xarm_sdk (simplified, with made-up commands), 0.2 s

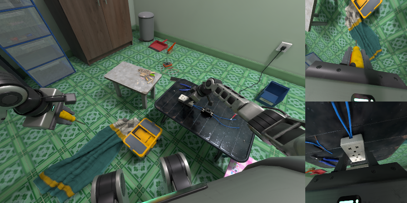R 536 -362 310, 37 30 -88, -63 78 0, 49. L 404 218 529, 28 -4 -96, -92 28 -28, 27. Base. Head -15 50. Camera 114 -19 889, 62 -16 -77, -25 -97 0
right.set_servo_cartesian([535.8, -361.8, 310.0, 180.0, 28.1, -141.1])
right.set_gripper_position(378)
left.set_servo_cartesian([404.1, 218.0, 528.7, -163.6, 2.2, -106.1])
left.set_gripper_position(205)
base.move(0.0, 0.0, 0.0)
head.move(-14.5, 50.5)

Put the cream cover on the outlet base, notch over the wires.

right.set_servo_cartesian([535.9, -361.2, 304.3, 180.0, 28.1, -141.1])
right.set_gripper_position(330)
left.set_servo_cartesian([404.1, 217.9, 529.0, -163.5, 2.2, -106.2])
left.set_gripper_position(1)
